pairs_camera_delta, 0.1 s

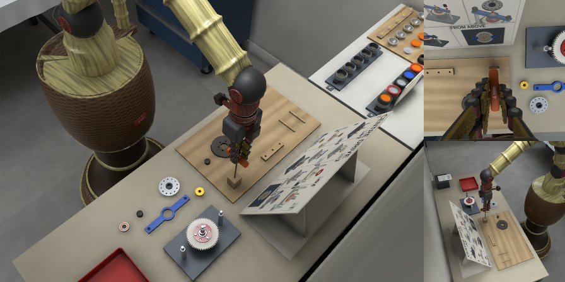R 71 38 1020, -1 56 83, -72 57 -40, 15. Base. Camera 1039, 1 -56 -83

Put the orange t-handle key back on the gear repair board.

position x=+0 y=+2 z=+2 grip=-15
